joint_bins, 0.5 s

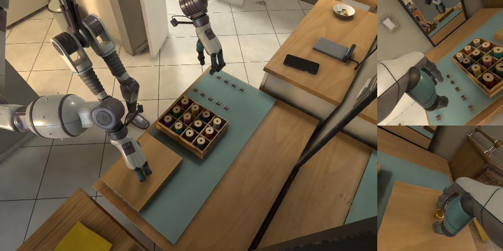R joints 38 48 -37 106 21 -80 63, 677 -340 71, -1 0 -100, 91 -42 -1, 42, tips 21 27 153, 33 89 155, 9 89 155. L joints 74 53 -76 120 40 -70 60, 636 146 183, 0 0 -100, -99 17 0, 43, tips 22 -26 154, 30 -89 155, 6 -90 155. Torso joints 543. Camera 1025 -485 899, -32 41 -85, 79 61 -1

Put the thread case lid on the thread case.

128 128 128 128 128 128 128 67 128 133 128 128 123 128 128 124 128 128 128 128 128 128 128 128 91 128 128 128 128 128 128 128 128 128 128
